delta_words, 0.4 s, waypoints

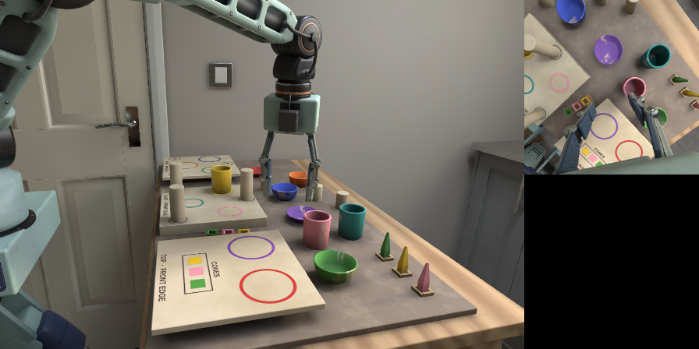R 58 230 648, 1 100 8, 98 1 -22, 72. Base. Camera 366, 1 30 95, 100 -2 0

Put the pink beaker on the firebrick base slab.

R right 59 down 26 tipnear 4 cw 11 tipleft 1 B500500500
